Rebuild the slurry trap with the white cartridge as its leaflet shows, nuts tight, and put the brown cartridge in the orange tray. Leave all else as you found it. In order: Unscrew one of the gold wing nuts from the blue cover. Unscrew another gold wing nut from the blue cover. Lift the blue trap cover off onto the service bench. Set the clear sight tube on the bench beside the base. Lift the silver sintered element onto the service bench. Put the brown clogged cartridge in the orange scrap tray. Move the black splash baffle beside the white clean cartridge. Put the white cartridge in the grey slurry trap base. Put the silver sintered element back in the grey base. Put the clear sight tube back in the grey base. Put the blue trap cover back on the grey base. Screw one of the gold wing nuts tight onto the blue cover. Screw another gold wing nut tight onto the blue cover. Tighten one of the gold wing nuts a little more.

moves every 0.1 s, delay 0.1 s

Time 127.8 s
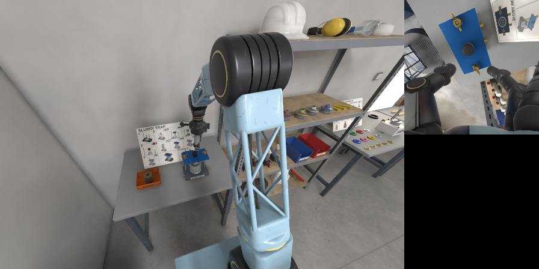C538 R495648410500600501507499600067t500454676i530624658m500544678r470623658e522519314

R488490497499490500500r500501499
R494493498499495500500
hold
hold
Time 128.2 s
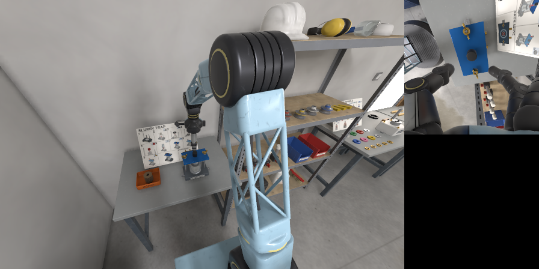C539 R492645409500600500498500600069t500453676i530625657m500545678r470624657e522519313

hold
hold
hold
hold
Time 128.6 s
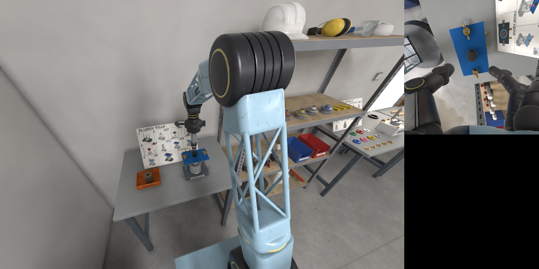C539 R492645409500600500498500600069t500453676i530625657m500545678r470624657e522519313

hold
hold
hold
hold
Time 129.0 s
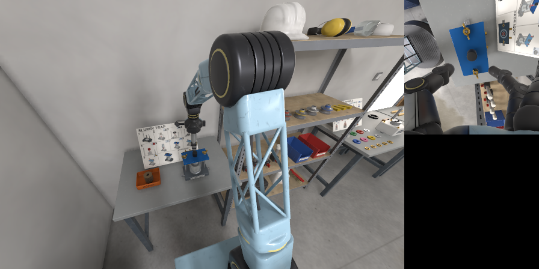C539 R492645409500600500498500600069t500453676i530625657m500545678r470624657e522519313

done
